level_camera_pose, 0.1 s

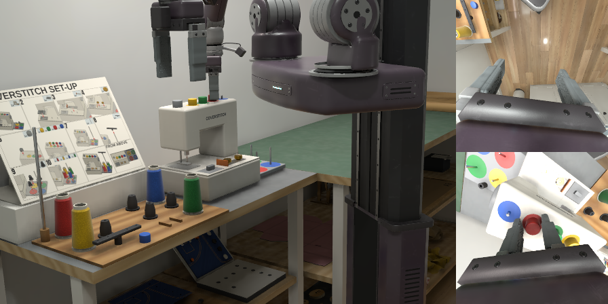R -51 253 1888, 0 100 0, 4 0 -100, 35. L -88 104 1090, 0 100 0, 63 0 -78, 94. Base. Camera 537, -1 23 97, 100 3 0
R487563722500600500504500400035 L478526522500600500563500422094 B500500500

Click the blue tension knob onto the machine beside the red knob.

R487561722
